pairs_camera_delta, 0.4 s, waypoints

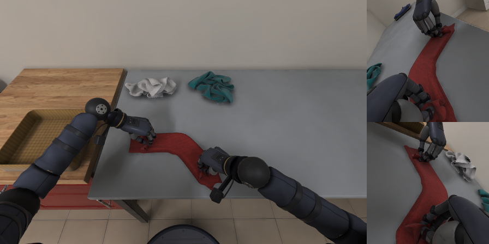R 82 172 607, -5 57 82, -63 -65 42, 0, tips 18 49 120, 24 60 126, 4 55 124, -13 51 122, -28 53 109. L -150 83 678, 7 61 79, -100 8 2, 0, tips 16 -47 120, 19 -60 126, 4 -57 124, -12 -53 122, -28 -55 110. Base. Head 0 52. Camera 1406, 0 -62 -79

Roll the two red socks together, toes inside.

R: position x=-1 y=+4 z=+0 rotation rx=-0.1 ry=+0.0 rz=+0.0 thumb thumb_x=+1 thumb_y=+22 thumb_z=-12 index index_x=-4 index_y=-22 index_z=-9 middle middle_x=+0 middle_y=-7 middle_z=-3 ring ring_x=+0 ring_y=+0 ring_z=+0 little little_x=+0 little_y=+0 little_z=+0 | L: position x=-2 y=+4 z=-1 thumb thumb_x=+3 thumb_y=-22 thumb_z=-12 index index_x=+1 index_y=+22 index_z=-9 middle middle_x=+1 middle_y=+8 middle_z=-4 ring ring_x=+0 ring_y=-1 ring_z=+0 little little_x=+0 little_y=+0 little_z=+0 | base forward=+0 left=+0 turn_left=+0.0
